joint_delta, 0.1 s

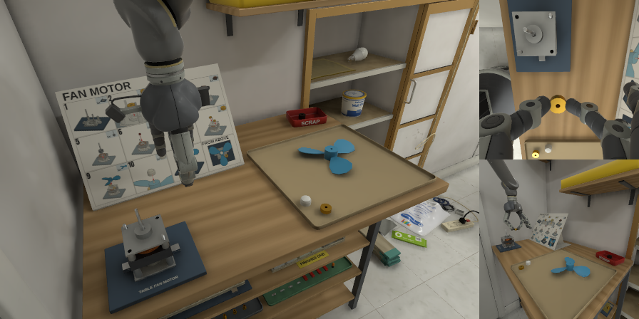R joints -34 54 3 78 -18 56 26, 588 388 172, 0 0 -100, 100 -5 0, 20, tips 0 -24 175, 30 98 175, 0 19 178, -30 95 176. Torso joints 904. Base. Camera 117 463 488, 78 -32 -55, -41 -91 -5

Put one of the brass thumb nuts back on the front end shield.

R460528500424483558498485t500511496i500500500m500483493r500500500 B500500500
